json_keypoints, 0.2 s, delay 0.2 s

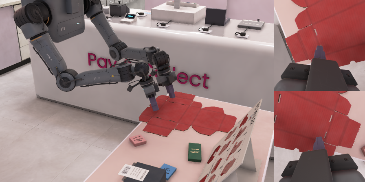R 617 -76 39, 37 0 -93, 49 -85 19, 0. L 639 92 39, 37 0 -93, -48 -86 -19, 0. Base. Camera 1162 -1379 795, -40 81 -43, 89 45 1
{"right": {"points": [572.6, -75.8, 151.0, 611.9, -67.0, 37.5, 621.7, -84.0, 41.3]}, "left": {"points": [594.8, 92.1, 150.9, 634.0, 83.8, 37.4, 643.5, 101.0, 41.2]}, "base": [0.0, 0.0, 0.000]}

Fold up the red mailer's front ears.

{"right": {"points": [573.7, -131.2, 153.0, 613.0, -120.0, 39.7, 618.4, -139.6, 41.5]}, "left": {"points": [573.9, 128.0, 152.3, 614.8, 119.9, 39.3, 619.0, 139.3, 41.2]}, "base": [0.2, -0.1, 0.000]}
